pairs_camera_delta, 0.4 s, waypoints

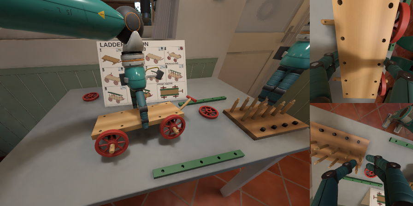R 351 -18 313, 0 81 59, -85 31 -43, 21, tips 0 -20 146, 12 19 147, -12 18 147. L -44 36 334, 8 91 40, 29 36 -89, 98, tips 0 59 146, 12 -56 147, -12 -56 147. Base. Head -3 36. Camera 1049, 0 -81 -58

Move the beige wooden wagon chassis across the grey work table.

R: position x=+0 y=+0 z=+0 grip=-1 thumb thumb_x=+0 thumb_y=+0 thumb_z=+0 index index_x=+0 index_y=+0 index_z=+0 middle middle_x=+0 middle_y=+0 middle_z=+0 | L: position x=+0 y=-1 z=-1 rotation rx=-0.1 ry=+0.0 rz=+0.0 grip=-15 thumb thumb_x=+0 thumb_y=-25 thumb_z=+0 index index_x=+0 index_y=+23 index_z=+0 middle middle_x=+0 middle_y=+22 middle_z=+0 | base forward=+1 left=+2 turn_left=-0.8 | head pan=-0.1 tilt=-0.1
